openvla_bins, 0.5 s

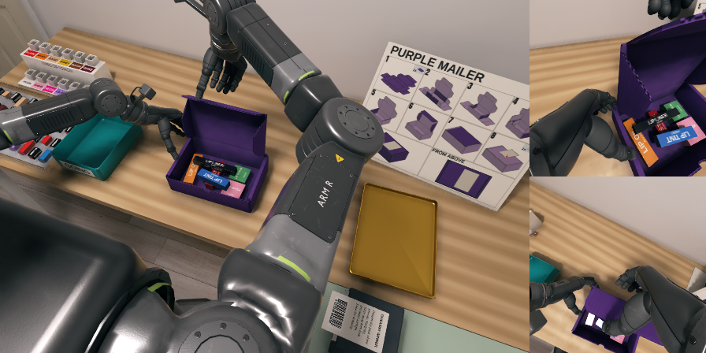R -127 -199 753, -43 73 53, 27 -45 85, 73, tips 15 3 124, 21 90 126, 4 90 125, -13 91 122, -27 91 109. L -211 -85 889, 44 80 42, -40 59 -70, 85, tips 16 4 124, 21 -96 125, 4 -96 125, -12 -97 122, -27 -96 107. Base. Camera 754, 2 -56 -83

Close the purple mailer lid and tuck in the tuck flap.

134 132 147 113 123 131 183 128 129 128 128 130 128 128 128 127 128 127 128 128 127 128 128 128 128 128 128 128 186 128 128 128 128 128 128 128 128 128 128 128 128 128 128 128 128 128 128
